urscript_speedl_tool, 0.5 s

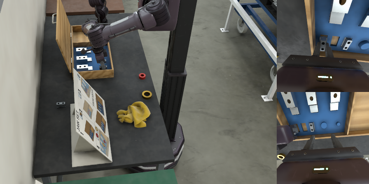R -171 1206 1695, 0 100 0, -16 0 99, 56. L -159 1289 1546, 21 98 -2, -16 5 99, 16. Base. Camera 1348, 3 70 72, 100 -5 0

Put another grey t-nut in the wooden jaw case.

speedl(in_tool([0.000, 0.001, 0.000, 0.00, 0.00, 0.00]), a=5) # right
rq_move(125) # right
speedl(in_tool([0.003, 0.007, 0.020, 0.20, -0.11, -0.04]), a=5) # left
rq_move(255) # left
set_base([0.000, 0.000, 0.000])
